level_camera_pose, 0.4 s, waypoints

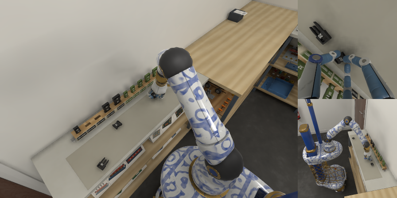R 33 772 660, -13 98 17, -36 11 -93, 25, tips 0 -28 146, -1 -4 140, -25 14 147. Base. Camera 793, -2 77 64, 100 2 0
R508693415487598517464511407025t500500500i500500500m500500500 B500500500

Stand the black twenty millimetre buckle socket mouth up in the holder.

R508695415487598517464511407024i500501500
